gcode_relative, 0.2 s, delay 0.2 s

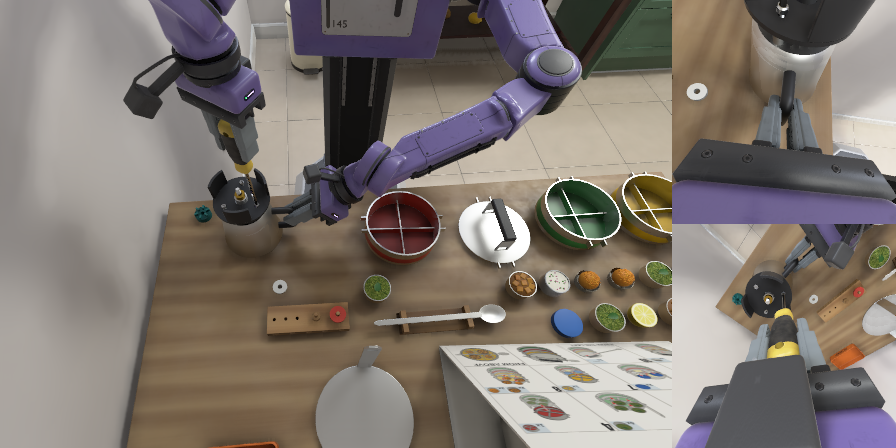R 548 -197 288, 1 -1 -100, 49 87 0, 33. L 526 -142 61, 7 -76 -64, -100 -9 0, 14. Base. Camera 896 -50 674, -50 -1 -87, -3 100 1

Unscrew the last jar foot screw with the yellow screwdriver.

T1 G91 G1 X-1.0 Y0.3 Z0.0 A-0.1 B-0.5 C2.9 S0.0
T2 G91 G1 X0.0 Y0.0 Z0.0 A0.0 B0.0 C0.0 S0.0
